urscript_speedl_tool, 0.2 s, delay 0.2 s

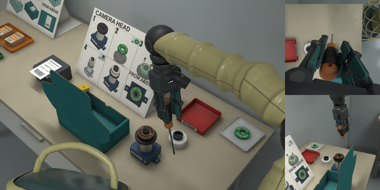R 85 782 725, 14 96 -24, -87 0 -50, 32. Camera 1832, 0 70 72, 100 -1 0

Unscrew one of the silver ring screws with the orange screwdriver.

speedl(in_tool([-0.047, 0.008, -0.097, -0.13, -0.44, 1.71]), a=5)
rq_move(204)
